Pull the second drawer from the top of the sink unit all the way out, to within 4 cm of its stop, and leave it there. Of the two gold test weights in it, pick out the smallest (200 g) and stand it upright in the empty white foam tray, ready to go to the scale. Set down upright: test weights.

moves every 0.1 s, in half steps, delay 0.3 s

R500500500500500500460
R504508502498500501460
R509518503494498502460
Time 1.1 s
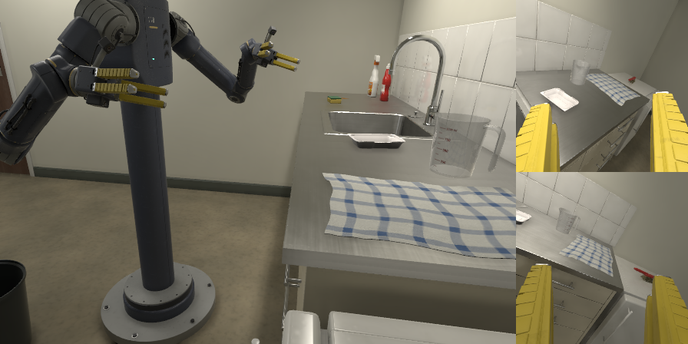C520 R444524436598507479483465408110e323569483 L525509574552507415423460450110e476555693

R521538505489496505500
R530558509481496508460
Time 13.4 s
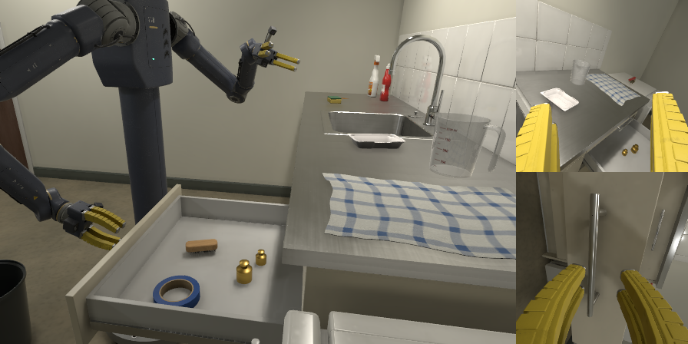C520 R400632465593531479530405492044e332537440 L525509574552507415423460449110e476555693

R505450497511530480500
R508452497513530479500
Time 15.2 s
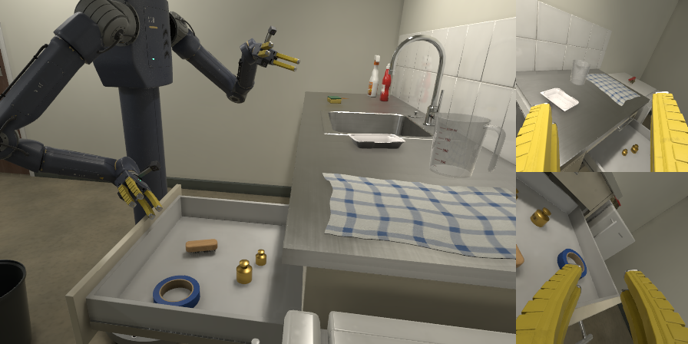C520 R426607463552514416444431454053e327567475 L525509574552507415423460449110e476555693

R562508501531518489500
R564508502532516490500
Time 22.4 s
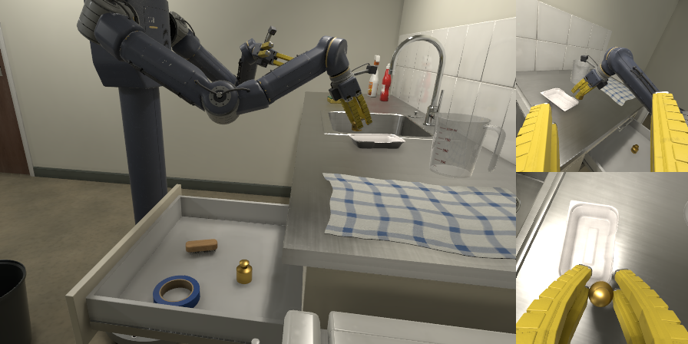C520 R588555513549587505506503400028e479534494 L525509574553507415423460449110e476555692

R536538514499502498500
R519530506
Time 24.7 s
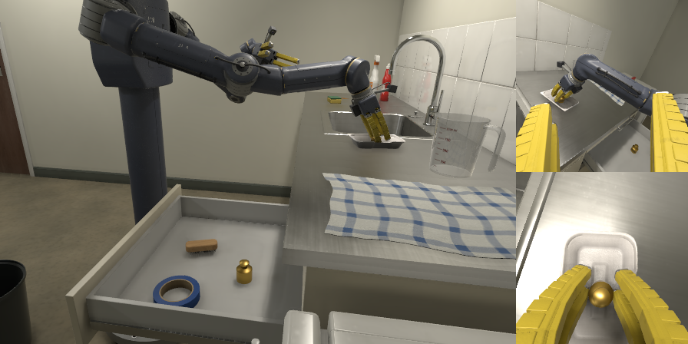C520 R603569519549587500498500400028e488521510 L525509574552507415423460450110e476555693

hold
R500500500500500500516
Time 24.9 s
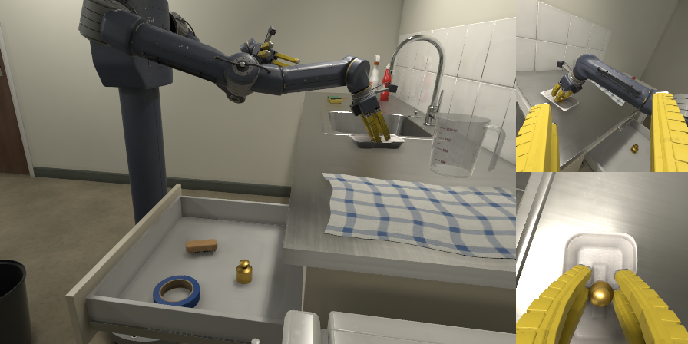C520 R603569519549587500498500400028e488521510 L525509574552507415423460450110e476555693

hold
hold
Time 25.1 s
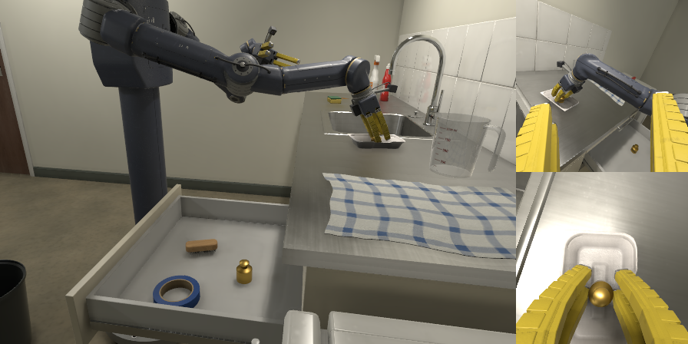C520 R603569519549587500498500400028e488521510 L525509574552507415423460450110e476555693

hold
hold
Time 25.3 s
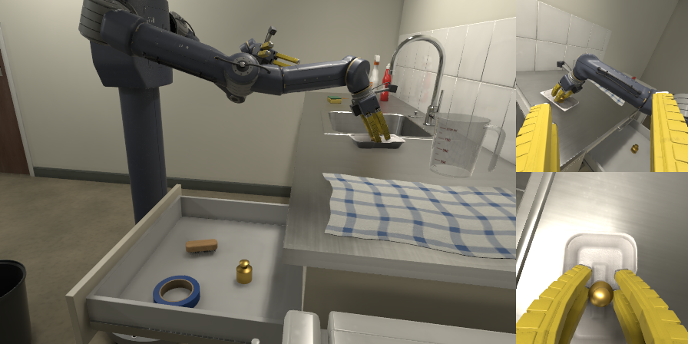C520 R603569519549587500498500400028e488520510 L525509574552507415423460450110e476555693

hold
R500500500
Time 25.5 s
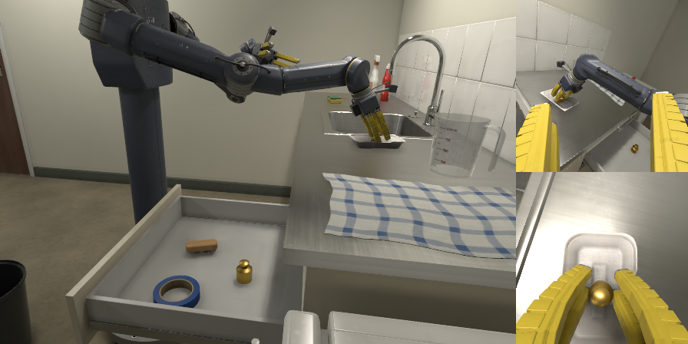C520 R603569519549587500498500400031e488520510 L525509574552507415423460450110e476555693

R498490501
R496474501
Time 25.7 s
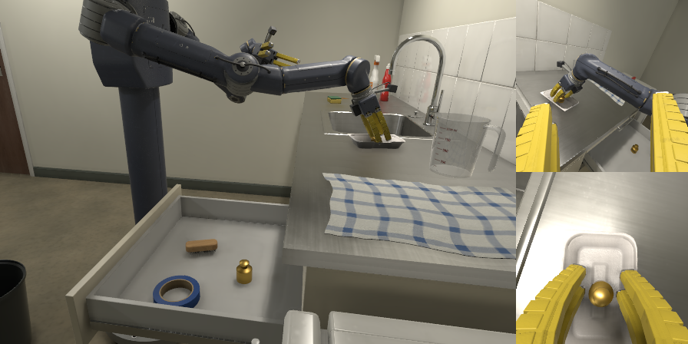C520 R603569519549587500498500400045e488520510 L525509574552507415423460450110e476555693

R490452500
R483432500
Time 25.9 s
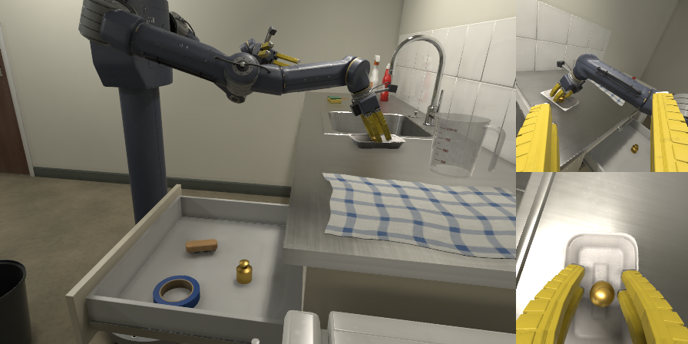C520 R603569519549587500498500400046e488521510 L525509574552507415423460450110e476555693

R474418501
R467414501
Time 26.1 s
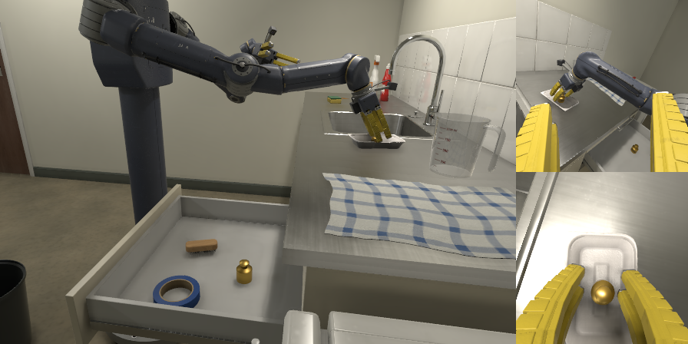C520 R602565519549587500498500400046e488521508 L525509574552507415423460450110e476555693

R466424499
R470440501
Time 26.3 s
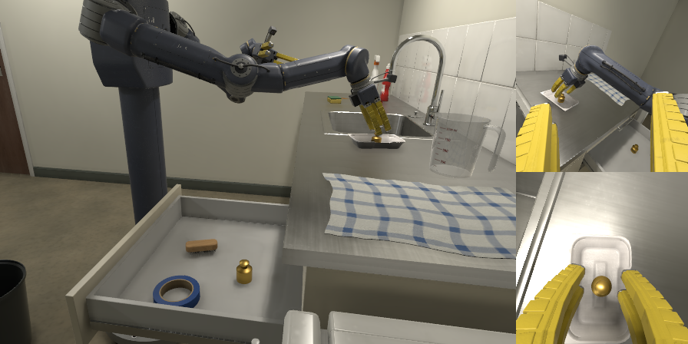C520 R600557519549587500498500400046e487522505 L525509574552507415423460450110e476555693

R478458500
R486474500
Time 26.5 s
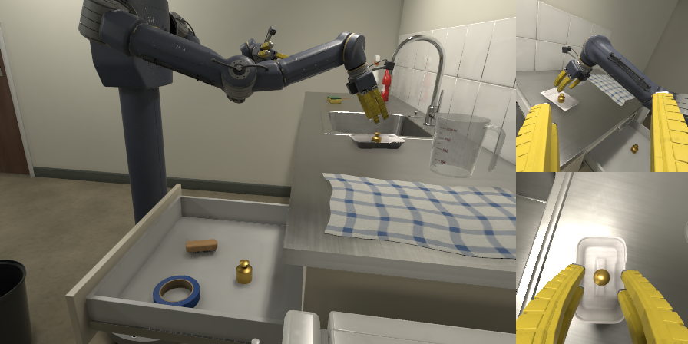C520 R596548519549587499498500400046e486523503 L525509574552507415423460450110e476555693

R493490500
hold
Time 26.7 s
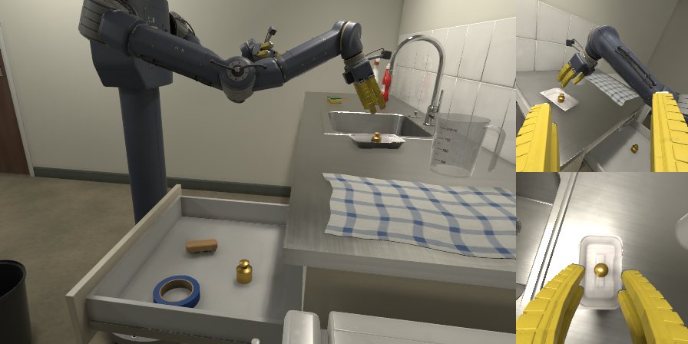C520 R593542519549587500498500400046e486523502 L525509574552507415423460450110e476555693

hold
hold
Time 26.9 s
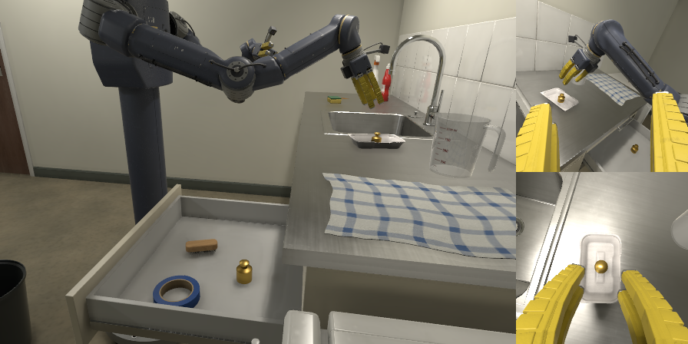C520 R592539519549587500498500400046e486523502 L525509574552507415423460450110e476555693

R500498500
hold
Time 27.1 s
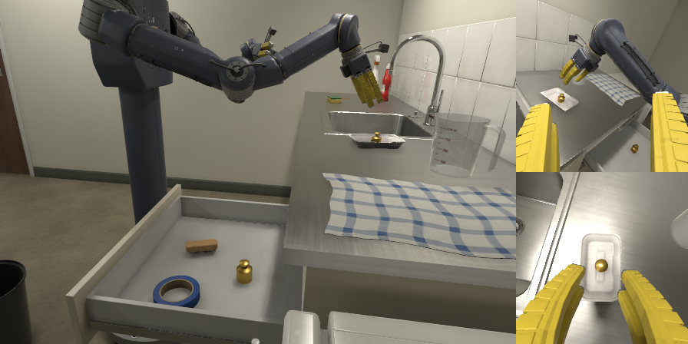C520 R592540519549587500498500400046e486523502 L525509574552507415423460450110e476555693

hold
hold
